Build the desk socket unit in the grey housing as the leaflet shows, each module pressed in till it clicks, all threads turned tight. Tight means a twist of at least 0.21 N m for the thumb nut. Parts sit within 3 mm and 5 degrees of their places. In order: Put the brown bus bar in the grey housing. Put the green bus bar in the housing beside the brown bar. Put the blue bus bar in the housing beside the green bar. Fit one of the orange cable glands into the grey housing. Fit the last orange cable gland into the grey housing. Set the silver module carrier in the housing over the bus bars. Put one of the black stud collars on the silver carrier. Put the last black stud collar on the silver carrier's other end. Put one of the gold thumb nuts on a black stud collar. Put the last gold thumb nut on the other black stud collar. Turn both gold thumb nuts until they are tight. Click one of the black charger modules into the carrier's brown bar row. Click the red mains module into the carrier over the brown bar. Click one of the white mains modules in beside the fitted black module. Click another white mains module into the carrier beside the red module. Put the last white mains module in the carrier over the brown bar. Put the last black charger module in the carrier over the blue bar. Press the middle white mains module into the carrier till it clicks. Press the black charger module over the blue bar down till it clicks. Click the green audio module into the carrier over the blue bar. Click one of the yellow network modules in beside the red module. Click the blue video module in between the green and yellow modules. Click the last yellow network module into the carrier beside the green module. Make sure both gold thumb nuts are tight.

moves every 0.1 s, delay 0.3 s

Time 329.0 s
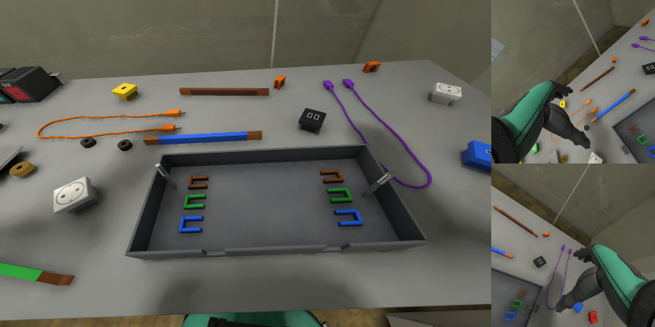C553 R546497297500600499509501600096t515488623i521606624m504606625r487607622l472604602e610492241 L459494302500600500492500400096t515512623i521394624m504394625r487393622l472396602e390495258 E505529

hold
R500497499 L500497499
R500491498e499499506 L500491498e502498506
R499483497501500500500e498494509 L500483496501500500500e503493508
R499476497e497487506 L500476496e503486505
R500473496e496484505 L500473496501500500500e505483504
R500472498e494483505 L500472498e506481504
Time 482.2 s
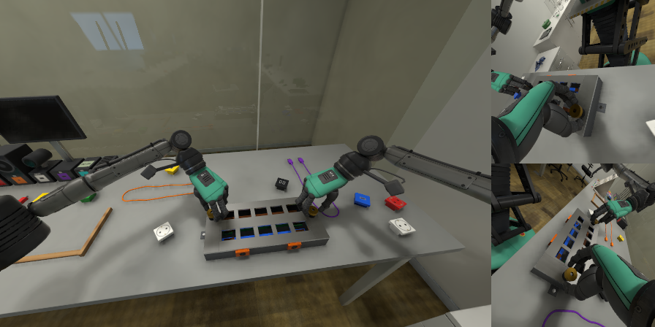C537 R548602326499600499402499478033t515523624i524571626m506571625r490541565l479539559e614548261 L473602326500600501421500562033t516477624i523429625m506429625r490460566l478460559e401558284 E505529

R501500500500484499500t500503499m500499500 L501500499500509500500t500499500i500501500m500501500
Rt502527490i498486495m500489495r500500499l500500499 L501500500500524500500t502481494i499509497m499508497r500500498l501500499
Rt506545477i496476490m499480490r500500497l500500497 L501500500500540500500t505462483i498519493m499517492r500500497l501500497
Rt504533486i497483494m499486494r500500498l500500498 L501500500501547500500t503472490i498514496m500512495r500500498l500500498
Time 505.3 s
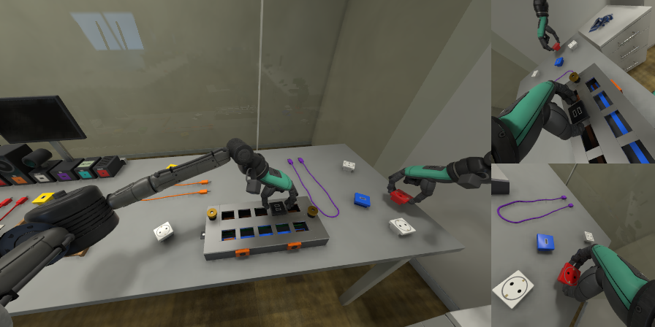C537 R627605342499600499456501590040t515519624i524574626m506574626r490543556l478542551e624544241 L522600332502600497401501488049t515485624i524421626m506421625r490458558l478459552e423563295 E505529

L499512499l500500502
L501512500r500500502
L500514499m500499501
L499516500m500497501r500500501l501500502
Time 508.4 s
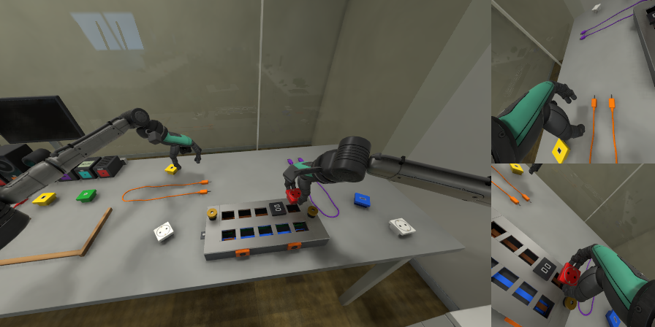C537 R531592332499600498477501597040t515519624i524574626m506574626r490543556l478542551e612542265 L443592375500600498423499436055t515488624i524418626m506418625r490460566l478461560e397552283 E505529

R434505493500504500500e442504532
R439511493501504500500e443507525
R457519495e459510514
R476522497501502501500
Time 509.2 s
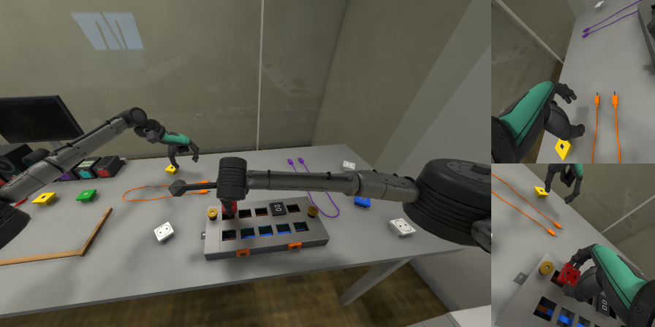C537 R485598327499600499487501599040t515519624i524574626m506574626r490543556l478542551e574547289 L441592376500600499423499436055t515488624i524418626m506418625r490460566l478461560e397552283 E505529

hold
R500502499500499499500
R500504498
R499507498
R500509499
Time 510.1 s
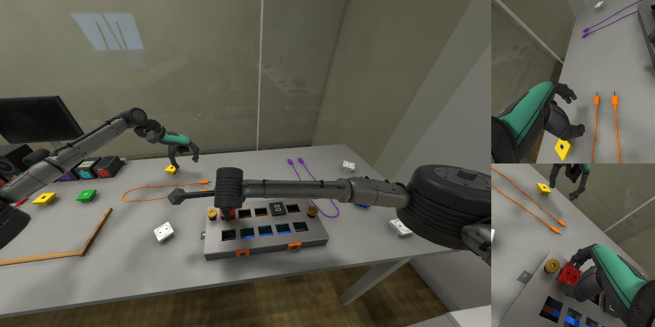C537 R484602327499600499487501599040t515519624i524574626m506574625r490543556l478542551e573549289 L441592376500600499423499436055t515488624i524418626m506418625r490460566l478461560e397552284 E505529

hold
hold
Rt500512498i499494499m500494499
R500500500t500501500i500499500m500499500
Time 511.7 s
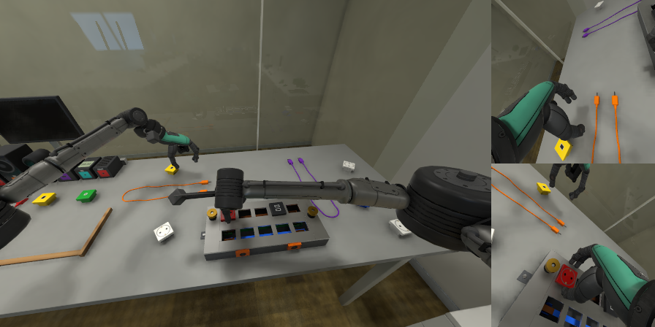C537 R484601326499600499487501599051t515513625i524579626m506579626r490542556l478542551e573549289 L441592376500600499423499436055t515488624i524418626m506418625r490460566l478461560e397552283 E505529

R500512498m500499500
R499513500r500500504
R499514499l500500502
R500516498i500502500m501502501l500500501
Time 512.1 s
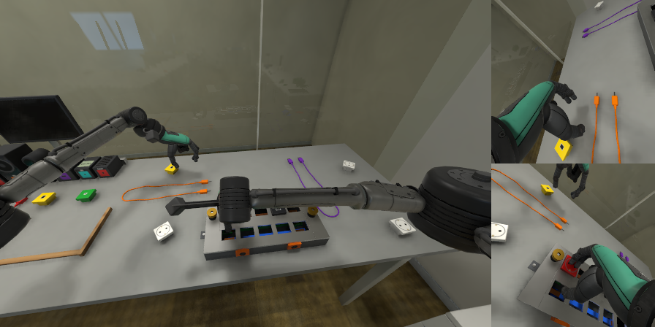C537 R485601318496600498487502599050t515514625i524579626m506579626r490540562l479539557e577549288 L441592375500600499423499436055t515488624i524418626m506418625r490460566l478461560e397552284 E505529

R500516498
R500517498
Ri500503500m501503502
Rm501504503
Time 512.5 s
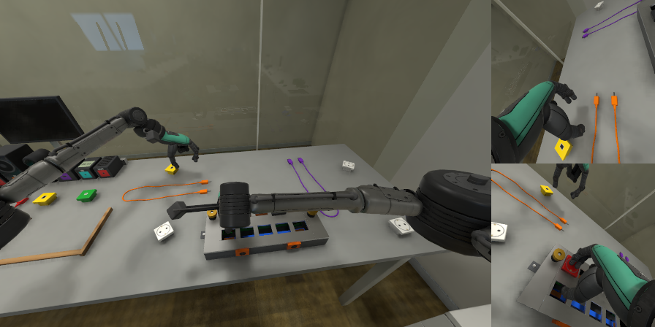C537 R485602319495600500487499599048t515514625i524577625m506577624r490540566l479539559e577550289 L441592376500600499423499436055t515488624i524418626m506418625r490460566l478461560e397552284 E505529

Ri500504501
Rm501505503
R500513498m501505504
R500502498495500498500i501505502
R503490499496500497500m502505504
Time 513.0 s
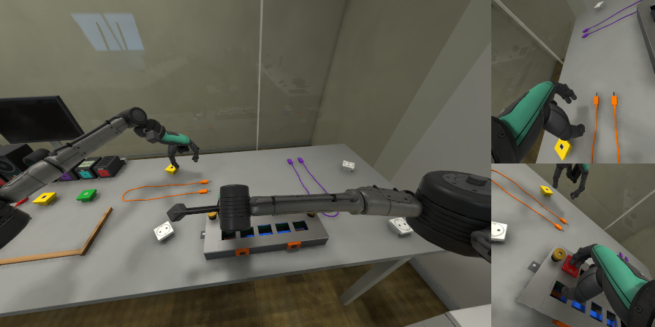C537 R485603319495600501487498599048t515514625i523577624m506577624r490540566l479539559e577551289 L441592376500600499423499436055t515488624i524418626m506418625r490460566l478461560e397552284 E505529

R519480501497499497500i500501501e516485497
R540476501499499498500t500497500i500500499m500503500e536482488
R556482500500499499500m499500498e552486478
R563492499t500498500e557492469
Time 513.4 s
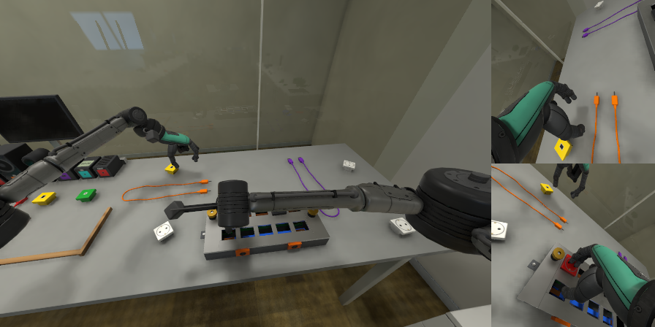C538 R486600318498600499487501599053t515514625i524582626m507582628r490540566l479539559e577549288 L441592375500600499423499436055t515488624i524418626m506418625r490460566l478461560e397552283 E505529

R565498500499499500500e557495461
R565500501499499500500e554496454
R564500500e549494450
R565500500500499499500e543493447
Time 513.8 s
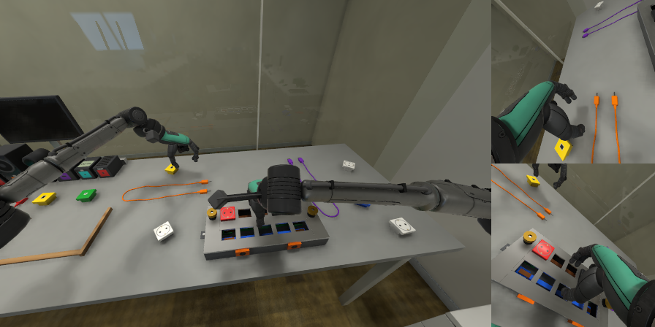C537 R509594318499600499486501599055t515512625i524582625m507582626r490540566l479539559e595544280 L441592375500600499423499436055t515488624i524418626m506418625r490460566l478461560e397552284 E505529

R565499500e537492444
R565500500499499500500
R565499500499499500500
R565500500
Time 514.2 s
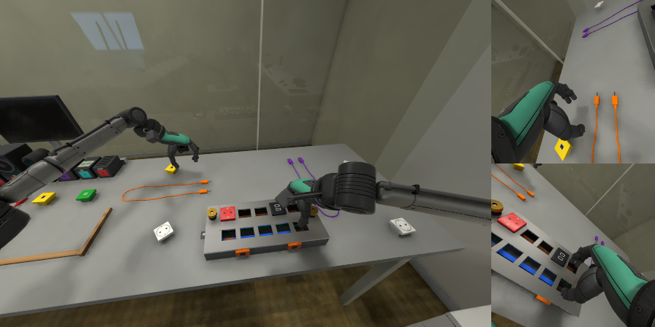C537 R535594319499600499484501599055t515512625i524582625m507582626r490540566l479539559e616542260 L441592375500600499423499436055t515488624i524418626m506418625r490460566l478461560e397552283 E505529

R565499501500499500500
R565500501
R565500500500499500500
R564500500
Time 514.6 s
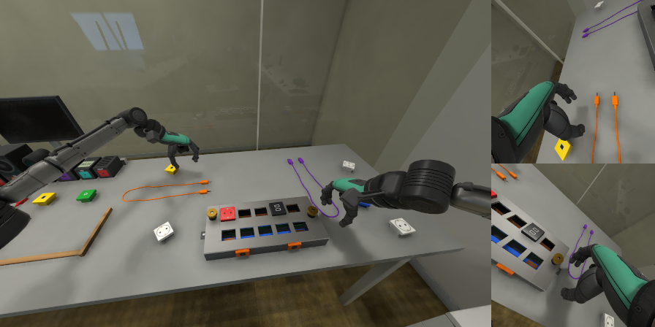C537 R562594319499600498483502599055t515512625i524582625m507582626r490540566l479539559e626539237 L441592376500600499423499436055t515488624i524418626m506418625r490460566l478461560e397552284 E505529

R564500500500499499500
R564501500
R562507500500499500500
R556513500500499500500
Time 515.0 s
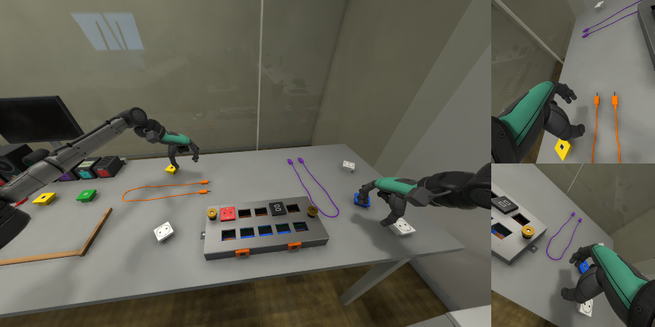C537 R588594319499600498482501598055t515512625i524582625m507582626r490540566l479539559e628537220 L441592376500600499423499436055t515488624i524418626m506418625r490460566l478461560e397552284 E505529

R539519500
R521521499
R507515499
hold
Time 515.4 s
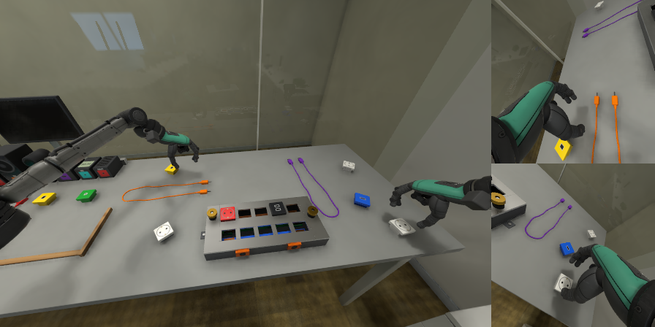C537 R612598319499600498480501598055t515512625i524582625m507582626r490540566l479539559e628536214 L441592376500600499423499436055t515488624i524418626m506418625r490460566l478461560e397552284 E505529

hold
hold
R499510501
R498519501501499500500
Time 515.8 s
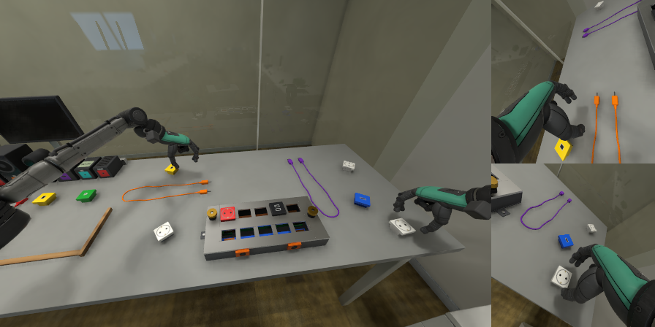C537 R616603319499600498480501598055t515512625i524582625m507582626r490540566l479539559e628536214 L441592375500600499423499436055t515488624i524418626m506418625r490460566l478461560e397552284 E505529

R498522501
R499517501
R500512500
R500508499t500503500i499497500m500497500
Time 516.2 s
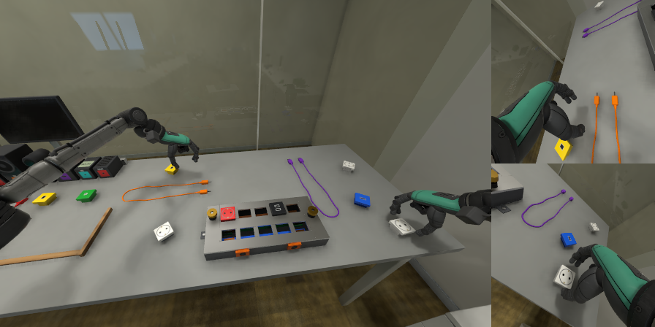C537 R615608319499600499480501598055t515512625i524582625m507582626r490540566l479539559e628537215 L441592375500600499423499436055t515488624i524418626m506418625r490460566l478461560e397552283 E505529

R500504500t500508500i500491500m500491500
R500503500t500502500i500499500m500498500
Rt500509499i500496500m500496499r500500499l500500499
Rt500503500i500496500m500495500r500500501l500499500
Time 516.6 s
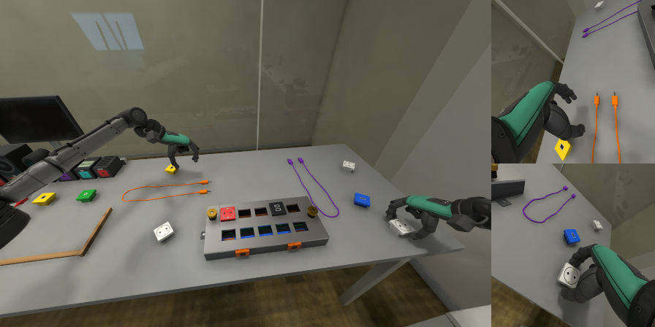C537 R615612320499600499479501598053t515513625i524580625m507581626r490540566l479539559e628538217 L441592376500600499423499436055t515488624i524418626m506418625r490460566l478461560e397552284 E505529

Rt500504500r500500501
Rt500504499i500498499m500498499r500500501
Rt501514497i499496499m500496498r500500497l501501498
R500498500t502522495i499493499m499493497
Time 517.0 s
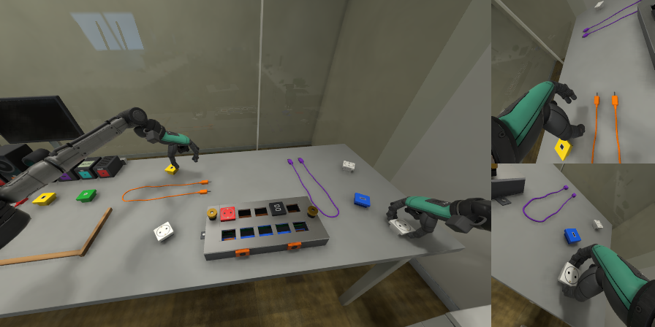C537 R615613320499600499479501598043t515518625i524575626m507575626r490540566l478539559e628538217 L441592375500600499423499436055t515488624i524418626m506418625r490460566l478461560e397552284 E505529

R500491500t502522495i499490498m499491497r500500497l501501497
R500482500i499488498m499489497r500500497l501500498
R500476500r500500497l500500498
R500474499m500489497r500500497l500500498
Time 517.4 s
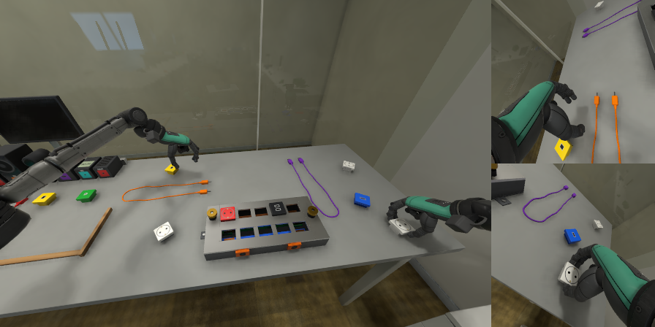C537 R615613320499600499479501598040t515521624i524576625m506576625r490540564l479539557e628538217 L441592375500600499423499436055t515488624i524418626m506418625r490460566l478461560e397552283 E505529

R500476500t501521495r500500497l500500498
R500480500
R500488500i499489498r500501497l500501498
hold
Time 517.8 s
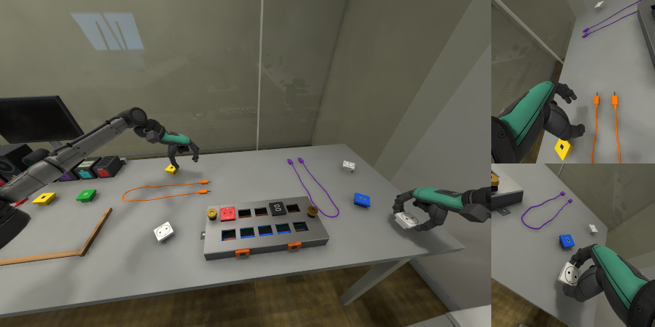C537 R615603320499600499479500598040t515520624i524575625m506575625r490540561l479540555e628536215 L441592376500600499423499436055t515488624i524418626m506418625r490460566l478461560e397552284 E505529

hold
Rr500501499l500501499
hold
B499496507
Rr499501499l500501499 B497489519
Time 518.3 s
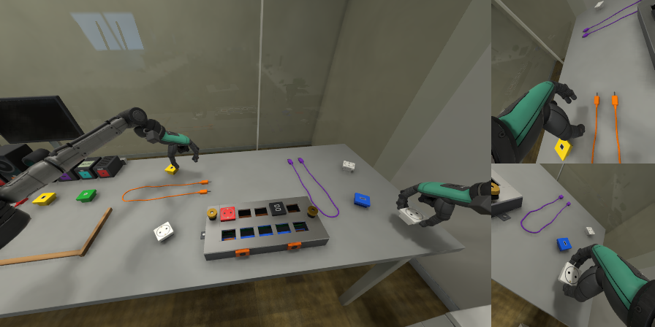C537 R615599320499600499479501598040t515520624i524575625m506575625r490541557l478541552e628536214 L441592375500600499423499436055t515488624i524418626m506418625r490460566l478461560e397552284 E505529

B494481533
B492474546
B491467557
B490462567
B489459574
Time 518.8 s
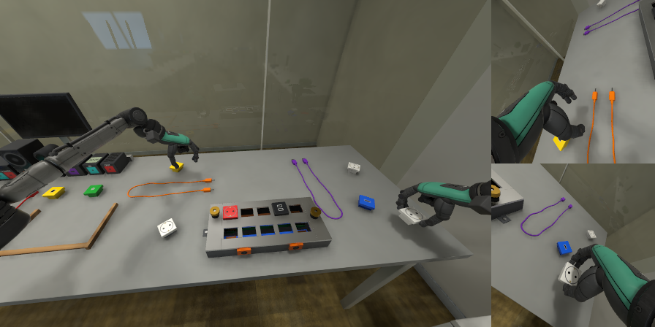C538 R615599320499600499479501598040t515520624i524575625m506575625r490542556l478542551e629536214 L442592375500600498423499436055t515488624i524418626m506418625r490460566l478461560e398552283 E505529

B489456578
B489455580
B489455579
B489458575
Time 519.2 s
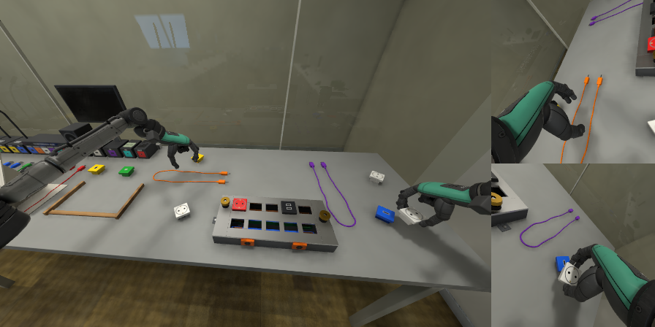C537 R615599320499600499479501598040t515520624i524575625m506575625r490542556l478542551e628536214 L441592376500600499423499436055t515488624i524418626m506418625r490460566l478461560e397552284 E505529

B489461568
B490467560
B492473550
B494480537
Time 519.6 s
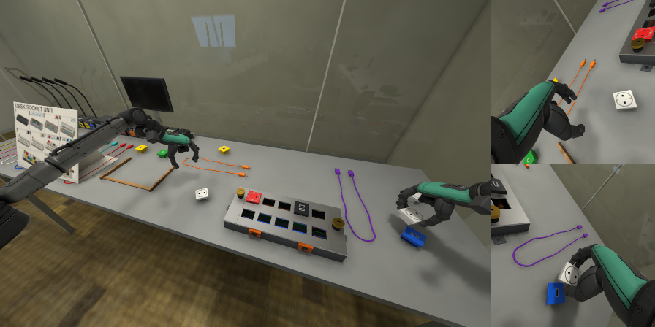C537 R615599320499600499479501598040t515520624i524575625m506575625r490542556l478542551e628536214 L441592376500600499423499436055t515488624i524418626m506418625r490460566l478461560e397552284 E505529

B496487523
hold
hold
hold
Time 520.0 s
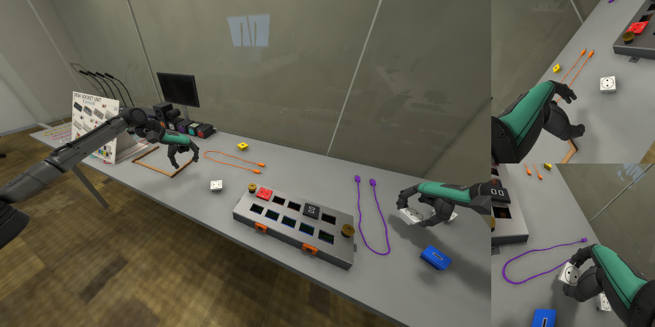C537 R615599320499600499479501598040t515520624i524575625m506575625r490542556l478542551e627536214 L441592376500600499423499436055t515488624i524418626m506418625r490460566l478461560e397552284 E505529

hold
hold
hold
hold
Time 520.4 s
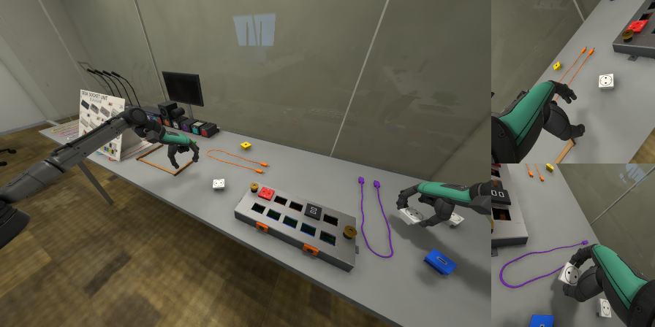C537 R615599320499600499479501598040t515520624i524575625m506575625r490542556l478542551e628536214 L441592375500600499423499436055t515488624i524418626m506418625r490460566l478461560e397552283 E505529

hold
R497498500500501500500 L501500500500499500500
R488494501500505500500 L507501498500493500500
R475488501500509500500 L516503495500485500500
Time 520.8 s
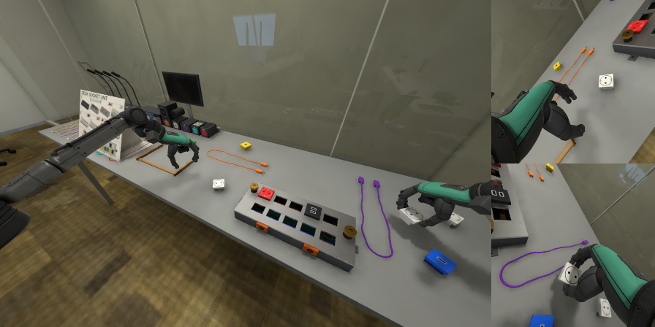C537 R615599320499600499479501598040t515520624i524575625m506575625r490542556l478542551e628536214 L441592376500600499423499436055t515488624i524418626m506418625r490460566l478461560e397552284 E505529

R458481502500515500500 L526505492500476500500
R446476503500520500500 L534506490500469500500
R438475504500523500500 L539507489501464500500
R436477504500524500500 L541508489501463500500
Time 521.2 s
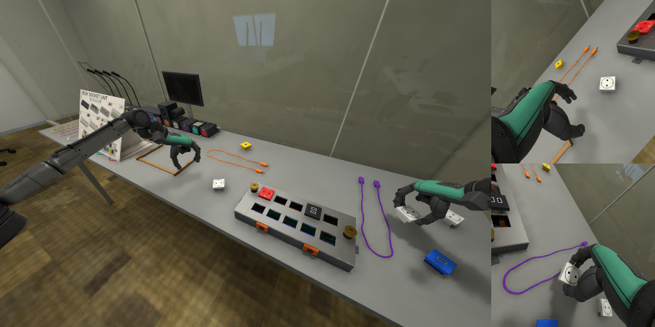C537 R610597320499600499486501599040t515520624i524575625m506575625r490542556l478542551e628536214 L444593375500600499430499429055t515488624i524418626m506418625r490460566l478461560e396552282 E505529

R436483504501524500500 L540509490501463500500
R436492505501524500500e489511564 L536510491501466500500
R443511504500522501500e483513564 L527513493500474500500
R454527503500518500500 L517515496500483500500
